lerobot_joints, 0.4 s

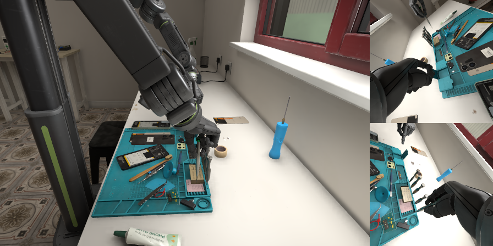R joints 7 83 -64 84 2 16 61, 330 -486 899, 1 0 -100, 88 47 1, 3, tips 13 31 105, 20 46 105, 6 48 106, -8 34 52, -18 34 47. L joints 58 -2 -120 53 114 -18 -45, 421 -120 842, -6 0 -100, -13 99 1, 0, tips 28 -65 79, 24 -89 104, 5 -33 54, -8 -32 49, -18 -31 46. Torso joints 925. Base. Camera 189 -866 1180, 25 86 -45, 96 -26 2
{"right_j1.pos": 6.9, "right_j2.pos": 82.8, "right_j3.pos": -64.1, "right_j4.pos": 83.6, "right_j5.pos": 2.4, "right_j6.pos": 16.1, "right_j7.pos": 61.0, "right_grip.pos": 4, "right_thumb_x.pos": 13.4, "right_thumb_y.pos": 31.3, "right_thumb_z.pos": 104.7, "right_index_x.pos": 20.2, "right_index_y.pos": 46.0, "right_index_z.pos": 105.2, "right_middle_x.pos": 5.8, "right_middle_y.pos": 47.7, "right_middle_z.pos": 105.7, "right_ring_x.pos": -7.9, "right_ring_y.pos": 33.8, "right_ring_z.pos": 52.1, "right_little_x.pos": -18.2, "right_little_y.pos": 33.6, "right_little_z.pos": 46.9, "left_j1.pos": 58.2, "left_j2.pos": -2.3, "left_j3.pos": -120.0, "left_j4.pos": 52.7, "left_j5.pos": 113.9, "left_j6.pos": -18.3, "left_j7.pos": -45.3, "left_grip.pos": 0, "left_thumb_x.pos": 27.7, "left_thumb_y.pos": -65.2, "left_thumb_z.pos": 79.1, "left_index_x.pos": 23.6, "left_index_y.pos": -89.1, "left_index_z.pos": 104.2, "left_middle_x.pos": 4.6, "left_middle_y.pos": -33.4, "left_middle_z.pos": 53.7, "left_ring_x.pos": -7.9, "left_ring_y.pos": -31.7, "left_ring_z.pos": 49.4, "left_little_x.pos": -18.2, "left_little_y.pos": -31.3, "left_little_z.pos": 46.2, "t1.pos": 924.9, "forward.pos": 0.0, "left.pos": 0.0, "turn_left.pos": 0.0}

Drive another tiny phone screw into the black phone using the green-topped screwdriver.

{"right_j1.pos": 9.4, "right_j2.pos": 83.2, "right_j3.pos": -68.2, "right_j4.pos": 76.5, "right_j5.pos": -19.6, "right_j6.pos": 43.0, "right_j7.pos": 48.7, "right_grip.pos": 0, "right_thumb_x.pos": 13.0, "right_thumb_y.pos": 35.7, "right_thumb_z.pos": 103.3, "right_index_x.pos": 19.8, "right_index_y.pos": 44.9, "right_index_z.pos": 104.8, "right_middle_x.pos": 5.5, "right_middle_y.pos": 44.2, "right_middle_z.pos": 104.2, "right_ring_x.pos": -7.9, "right_ring_y.pos": 33.9, "right_ring_z.pos": 52.0, "right_little_x.pos": -18.0, "right_little_y.pos": 33.7, "right_little_z.pos": 46.8, "left_j1.pos": 58.2, "left_j2.pos": -2.3, "left_j3.pos": -119.9, "left_j4.pos": 52.7, "left_j5.pos": 114.0, "left_j6.pos": -18.4, "left_j7.pos": -45.4, "left_grip.pos": 0, "left_thumb_x.pos": 27.7, "left_thumb_y.pos": -65.3, "left_thumb_z.pos": 78.9, "left_index_x.pos": 24.0, "left_index_y.pos": -92.3, "left_index_z.pos": 102.3, "left_middle_x.pos": 4.6, "left_middle_y.pos": -33.4, "left_middle_z.pos": 53.6, "left_ring_x.pos": -7.9, "left_ring_y.pos": -31.8, "left_ring_z.pos": 49.3, "left_little_x.pos": -18.1, "left_little_y.pos": -31.3, "left_little_z.pos": 46.1, "t1.pos": 924.9, "forward.pos": 0.0, "left.pos": 0.0, "turn_left.pos": 0.0}
